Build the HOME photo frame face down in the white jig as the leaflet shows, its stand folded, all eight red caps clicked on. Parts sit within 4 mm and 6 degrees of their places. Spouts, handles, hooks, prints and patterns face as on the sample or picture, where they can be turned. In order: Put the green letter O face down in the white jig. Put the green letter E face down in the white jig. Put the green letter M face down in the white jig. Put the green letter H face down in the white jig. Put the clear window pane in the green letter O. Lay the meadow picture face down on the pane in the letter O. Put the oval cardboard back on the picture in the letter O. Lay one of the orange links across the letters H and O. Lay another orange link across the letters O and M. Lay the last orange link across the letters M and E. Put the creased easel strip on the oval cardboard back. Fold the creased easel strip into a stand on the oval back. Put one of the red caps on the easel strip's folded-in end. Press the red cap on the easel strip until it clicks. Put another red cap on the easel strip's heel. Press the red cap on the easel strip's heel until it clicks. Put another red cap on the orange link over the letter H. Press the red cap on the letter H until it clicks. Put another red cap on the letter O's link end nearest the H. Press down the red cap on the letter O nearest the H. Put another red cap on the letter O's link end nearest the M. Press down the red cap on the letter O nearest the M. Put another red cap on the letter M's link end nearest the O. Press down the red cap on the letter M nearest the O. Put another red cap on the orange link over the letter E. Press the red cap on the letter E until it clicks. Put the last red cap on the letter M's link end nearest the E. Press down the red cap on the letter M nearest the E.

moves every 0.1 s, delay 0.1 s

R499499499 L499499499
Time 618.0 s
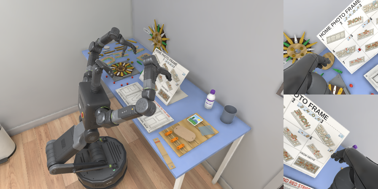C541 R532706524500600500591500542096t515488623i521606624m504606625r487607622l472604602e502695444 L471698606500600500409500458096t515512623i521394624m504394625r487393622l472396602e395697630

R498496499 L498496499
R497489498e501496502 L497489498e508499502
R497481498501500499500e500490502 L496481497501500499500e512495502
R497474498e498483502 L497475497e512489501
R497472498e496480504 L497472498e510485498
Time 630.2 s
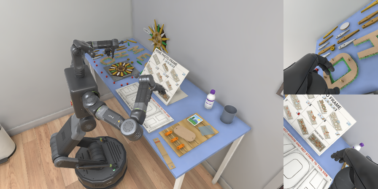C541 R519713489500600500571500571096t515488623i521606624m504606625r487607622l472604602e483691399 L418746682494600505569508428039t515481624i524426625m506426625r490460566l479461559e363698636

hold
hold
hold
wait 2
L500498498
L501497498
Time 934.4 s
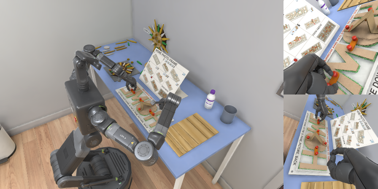C541 R531716455500600500491500600000t533578594i529609621m505540564r490538559l478538555e501693367 L477752552501600500400501499011t515472624i516436625m506456574r490460566l479461560e390690601

Li499498501
L498509501
Li499497501
L498507501t500504500i499492502
L497499501t500510500i499485502
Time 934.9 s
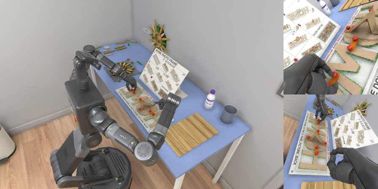C541 R531716455500600500491500600000t533578594i529609621m505540564r490538559l478538555e501693367 L477752552502600500400502498010t515472624i515436624m506456574r490460566l479461560e390691601

L498489501t500515500i500476501
L500475501t500517500i500470499
L500463500t500515500i500484499
L494456500i500497500e490480497
L486455500i500504500
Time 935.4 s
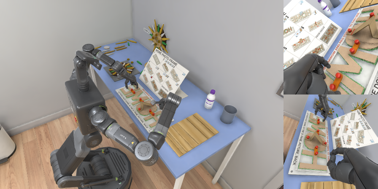C541 R531716455500600500491500600000t533578594i529609621m505540564r490538559l478538555e501693367 L476744553500600499400500498045t515491624i515406625m506456574r490460566l479461560e389687600

L476461500i500504500
L468471500
L466479500
L468484500
L473488500
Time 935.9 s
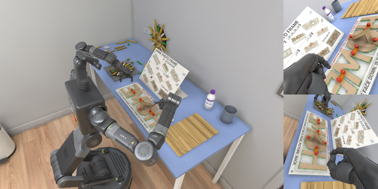C541 R531716455500600500491500600000t533578594i529609621m505540564r490538559l478538555e501693367 L465727553500600500400500498048t515496624i515411625m506456574r490460566l479461560e376683599

L479491501
L488495501
hold
L500500500
hold
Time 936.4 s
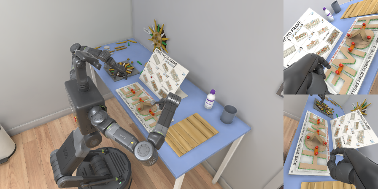C541 R531716455500600500491500600000t533578594i529609621m505540564r490538559l478538555e501693367 L456723553500600500400500498048t515496624i515411625m506456574r490460566l479461560e367686598

hold
hold
hold
hold
hold
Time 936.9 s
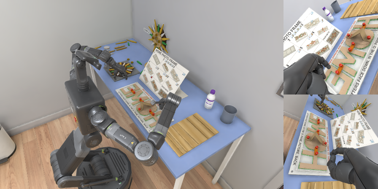C541 R531716455500600500491500600000t533578594i529609621m505540564r490538559l478538555e501693367 L456723553500600500400500498048t515496624i515411625m506456574r490460566l479461560e368686598

hold
hold
hold
hold
hold
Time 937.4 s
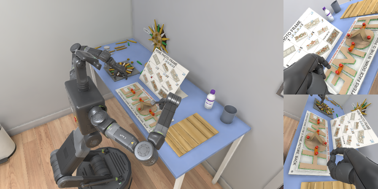C541 R531716455500600500491500600000t533578594i529609621m505540564r490538559l478538555e501693367 L456723553500600500400500498048t515496624i515411625m506456574r490460566l479461560e368686598

done
